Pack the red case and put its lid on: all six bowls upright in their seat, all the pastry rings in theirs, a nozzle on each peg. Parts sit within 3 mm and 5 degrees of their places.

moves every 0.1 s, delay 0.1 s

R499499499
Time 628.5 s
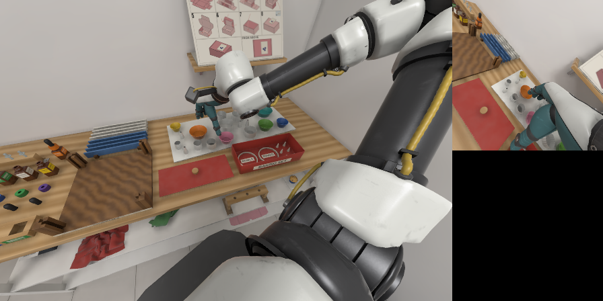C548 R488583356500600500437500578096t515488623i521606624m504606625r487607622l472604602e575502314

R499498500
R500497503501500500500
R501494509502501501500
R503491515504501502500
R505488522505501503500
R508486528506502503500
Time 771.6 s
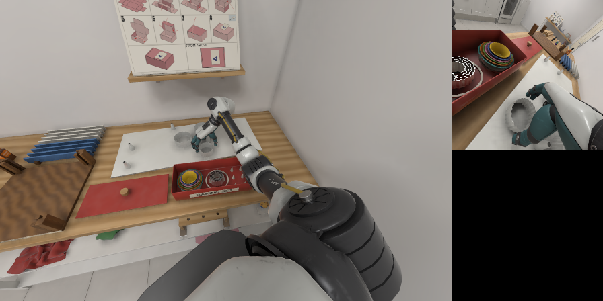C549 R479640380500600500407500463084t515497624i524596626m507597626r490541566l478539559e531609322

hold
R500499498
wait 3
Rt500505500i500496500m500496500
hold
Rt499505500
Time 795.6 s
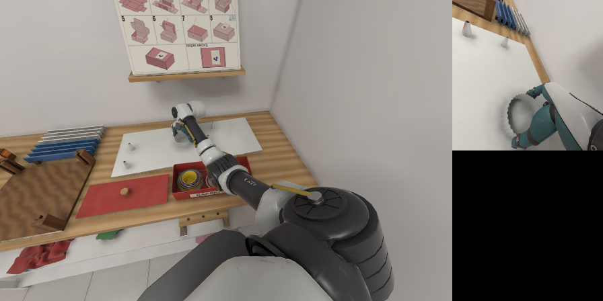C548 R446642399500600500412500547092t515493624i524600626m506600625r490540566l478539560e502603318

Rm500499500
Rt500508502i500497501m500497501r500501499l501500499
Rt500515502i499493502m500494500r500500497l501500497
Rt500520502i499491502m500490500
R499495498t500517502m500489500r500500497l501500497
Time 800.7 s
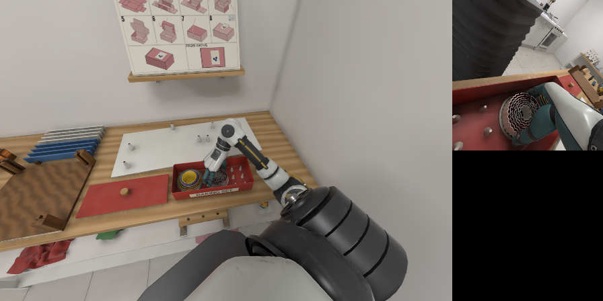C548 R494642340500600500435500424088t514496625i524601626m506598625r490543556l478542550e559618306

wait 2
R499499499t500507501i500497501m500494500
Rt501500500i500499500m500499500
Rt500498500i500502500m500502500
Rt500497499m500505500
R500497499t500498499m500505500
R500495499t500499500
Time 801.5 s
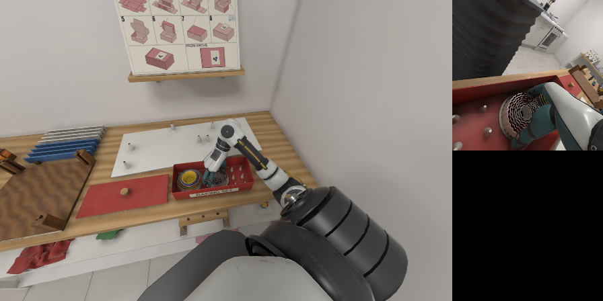C548 R494643340500600500435500424095t514492624i524602625m506601625r490543556l478542550e558619306

R500490499t500499500i500501500m500504500r500499502l500499501
R499487499t500498500i500502500l501497503
R499483499t500497499i500502499r500499505l500499504
R500480499l501498504
R500479499r500499507l500499505
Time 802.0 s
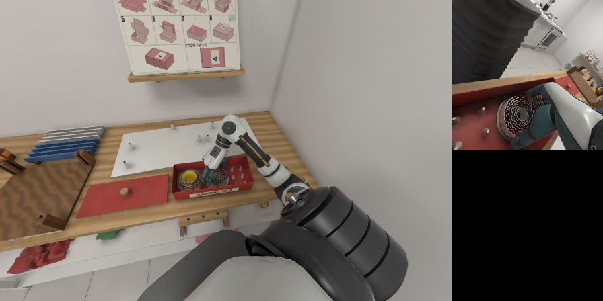C548 R494637340500600500435500424096t515489623i524602625m506606625r490541559l478540554e560617308

R500480499i500504499r500499505
R499481499r500499504l500500503
R499483499t501499500
R499488499l501500502
hold
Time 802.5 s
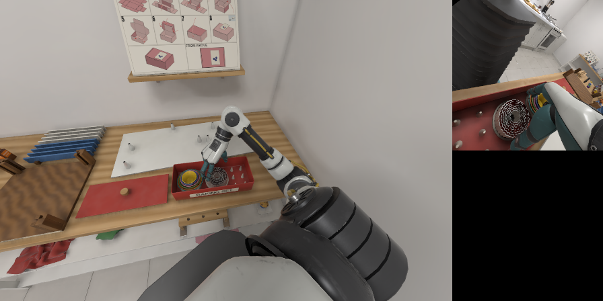C548 R494628340500600500435500424096t515488623i524604625m506606625r490540565l478539559e561612313

hold
hold
R497497505500503500500t500512502i500488501m500488500
R494495511500506500500
R490495519500511500500t500513501i500489500m500489500
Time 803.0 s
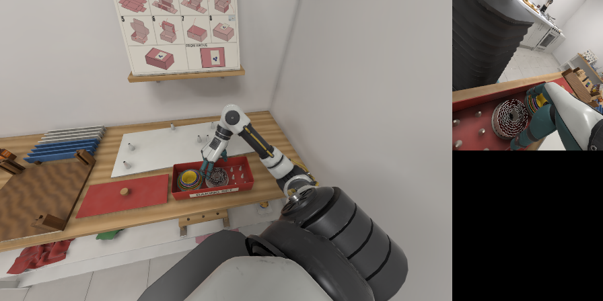C548 R493627341500600500433500426090t515494624i524597626m506600626r490540566l479539560e561612314

R487495527500516500500t500510500i500491500m500488500
R483496537500521500500t500509500i500490500m500488500
R479496544501525500500t500510500i500490500m500488500
R477498548501528500500t500510500i500491500m500488500
R476498551501530500500t500509500i500489500m500488500
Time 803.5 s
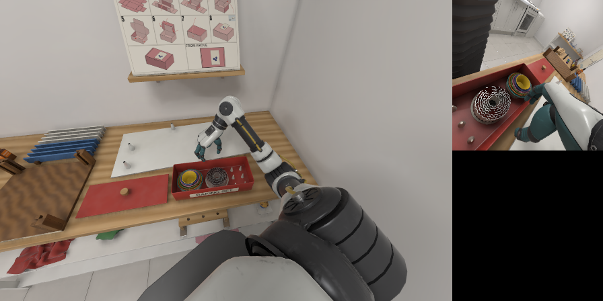C548 R486626358500600500412500452057t515510625i524582626m506582626r490540566l479539560e551612317

R476499553501530500500t500509500i500488500m500488500
R476499552501530500500t500509500m500495500
R477500550501529500500t500510500i500493500m500494500
R478501547501527500500t500503499i500496499m500497499l500500499
R481503540501523499500t500508498i500493498m500492498r500500498l500501498
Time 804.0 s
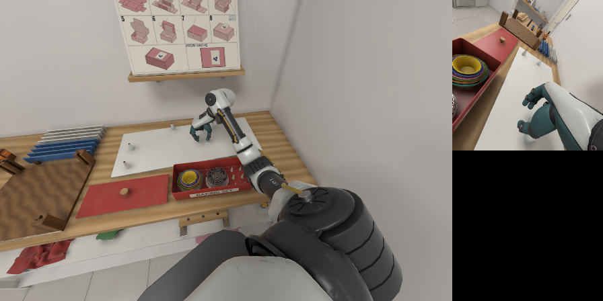C549 R474627384500600499400500501029t515524625i524567626m506568626r490540566l479539560e533610322

R485505532502520499500t500503499i500498499m500499499r500500501l500501500
R489506524502515500500t500509498i500496499m500497499r500500499l500500499
R492507517501511500500t500500501i500502501m501502501r500500501l500500501
R494508511501507500500t500503500i500499500m500498500
R496509507501505500500t500496501i500503501m500502501
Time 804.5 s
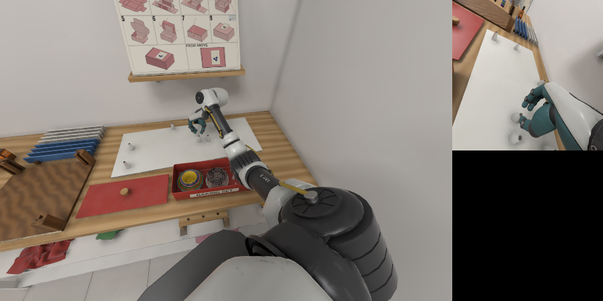C549 R468630398500600499404501528019t515530624i524564625m506564625r490540565l479539559e521605324

R498505503t500498501
R499501500
hold
hold
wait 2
R501502498
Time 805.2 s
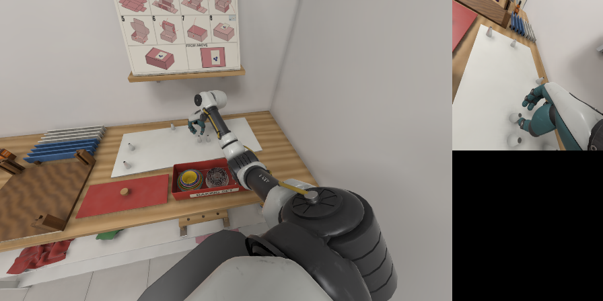C549 R467633400500600500405500531023t515528625i524566625m506566625r490540566l479539559e519605324

R502507498
R502513498
R501515499
R500512498
R500506498
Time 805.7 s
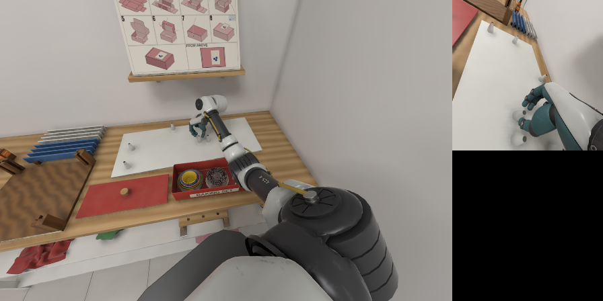C549 R468639400500600500405500531023t515528625i524566625m506566625r490540566l479539559e520606323

hold
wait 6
Rt500507500i500495500m500495500
hold
Rt500507500i500495500m500495500
Rt500506499i500495500m500495500
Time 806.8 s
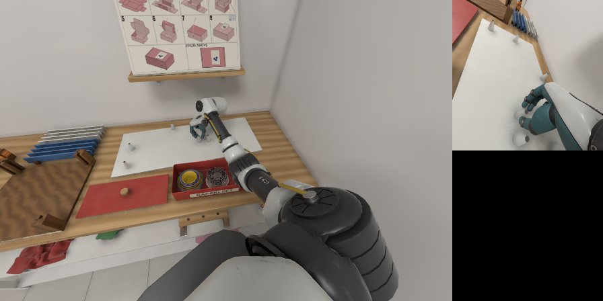C549 R468640400500600500405500531015t515532625i524562626m506562625r490540566l479539559e520607322

Rt500506499i500495500m500495500
Rt500505500i500494500m500495500
Rt500501500i500499500m500499500
Rt500505498i499498499m500498499r500500499l500500499
R501495498500501500500t501506497r500500497l500500497
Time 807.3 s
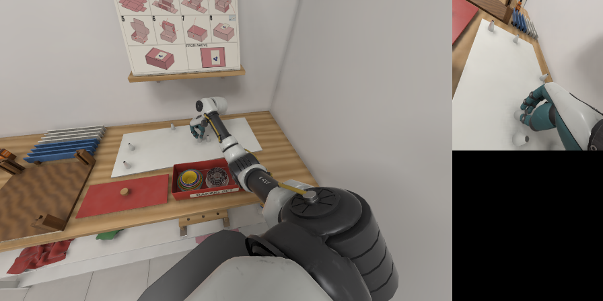C549 R468640400500600500405500531006t515536625i524557626m506557626r490540566l479539559e520607322

R501489498t501508497i499495498m500496498
R503479495501503500500t500507498r500500497
R507471492501506501500r500500497l501501498
R515469485502511502500l501501498
R524471478503517502500
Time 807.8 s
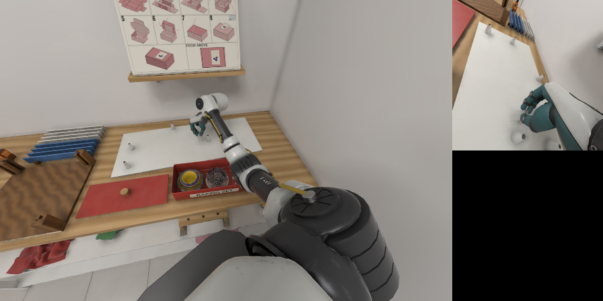C549 R469633398499600501407499536005t515537624i524557625m506557625r490540562l479540556e522608322

R531474471504523503500t501507498r500501498l500500498
R536479465505528503500
R539485461505531503500
R541491459506533503500
R542495458507534502500
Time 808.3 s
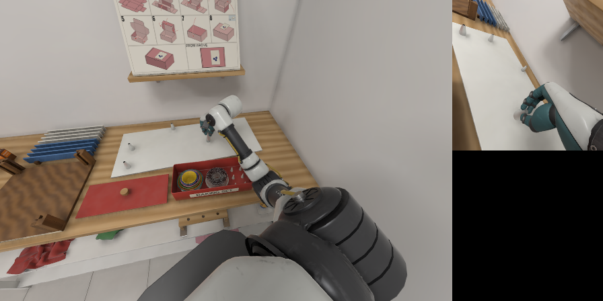C548 R485622385496600509429491570005t515537624i524557625m506557625r490541559l479540553e543619310

R543498457508535501500
R542498458507535500500
R540499460507533499500
R537500464506531498500
R531501469505526498500
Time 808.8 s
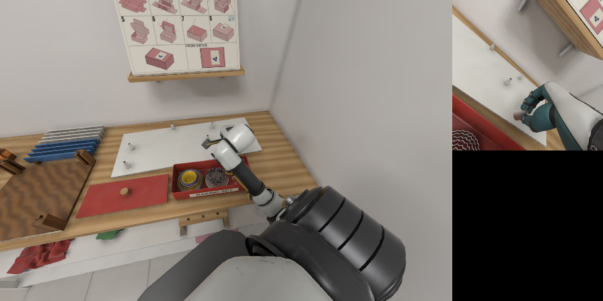C548 R506620365503597523480478595005t515537624i524557625m506557625r490541559l479540553e551630287

R525502475504522497500
R518504482502516497500
R513507487501511498500
R508512492501507498500
R504516494501505499500
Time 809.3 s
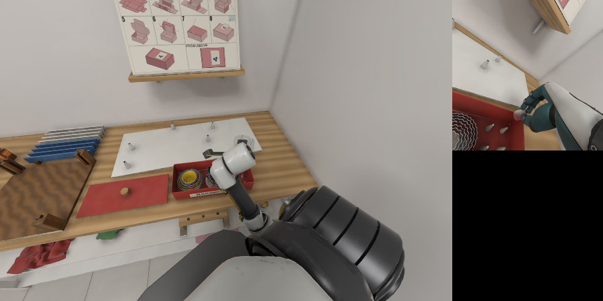C548 R519622354513595527512472595005t515537624i524557625m506557625r490541559l479540553e545635270

R501518497500503499500
R500517498
R499514499
R499510500
hold
